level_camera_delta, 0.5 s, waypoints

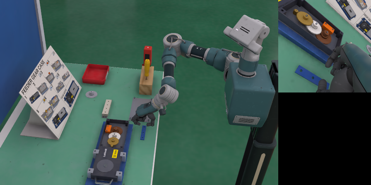R 55 1189 1300, -1 100 -1, -99 0 11, 16, tips 17 25 106, 17 68 107, 6 43 74, -10 40 66, -21 39 59. Base. Camera 1236, 2 60 80, 100 -3 0

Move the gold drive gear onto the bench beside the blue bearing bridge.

R450480460500500500496t501503500i500498501m500500500r500500500l500500500 B500500500
